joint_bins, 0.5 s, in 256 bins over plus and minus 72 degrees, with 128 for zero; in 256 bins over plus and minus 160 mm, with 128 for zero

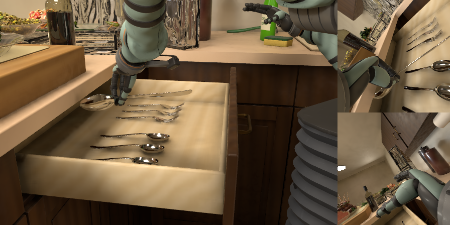R joints 20 12 -12 131 59 -39 62, 455 -27 305, 15 99 3, 92 -15 37, 81, tips 13 -10 103, 18 89 104, 3 90 105. L joints 13 115 -34 125 34 -27 86, 440 434 125, 14 10 -98, -99 9 -14, 0, tips 10 -38 102, 17 -41 105, 3 -42 104. Torso joints 193. Camera -248 775 370, 77 -54 -34, -57 -82 0

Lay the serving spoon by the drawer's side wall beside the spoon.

128 128 128 128 128 128 128 255 128 128 128 128 128 128 128 128 128 135 144 97 124 97 178 104 0 128 128 128 128 128 128 128 128 128 128
